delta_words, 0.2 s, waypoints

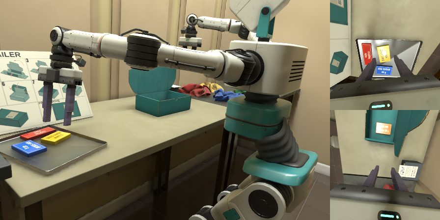R 140 123 1438, -1 100 0, -74 0 68, 46. L -327 262 750, -5 98 -17, 96 0 -28, 66. Base. Camera 334, 2 26 97, 100 -8 0

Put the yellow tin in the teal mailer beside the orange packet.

R right 0 L down 6 tipaway 0 B500500500
